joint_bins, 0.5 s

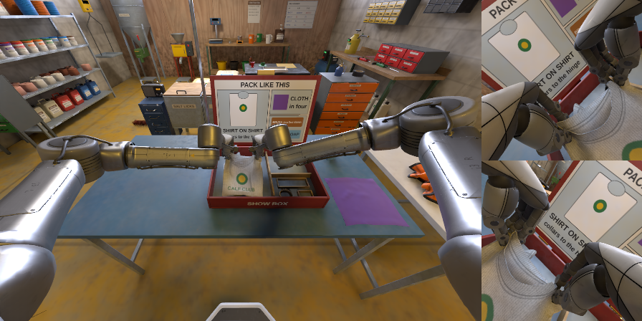R joints 86 49 -102 108 33 -51 94, 707 -77 163, 12 2 -99, 96 24 13, 0, tips 17 43 134, 25 57 136, 4 51 135, -11 51 132. L joints 72 44 -81 107 33 -63 79, 707 54 164, 13 -2 -99, -96 25 -13, 0, tips 17 -43 134, 27 -58 136, 2 -53 135, -11 -50 131. Torso joints 704. Base. Head 0 42. Camera 140 0 649, 74 0 -67, 0 -100 0

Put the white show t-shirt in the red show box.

127 119 123 105 136 143 122 0 128 128 128 128 128 128 128 128 128 128 128 128 127 119 126 104 135 141 118 0 128 128 128 128 128 128 128 128 128 128 128 128 126 128 128 128 128 128
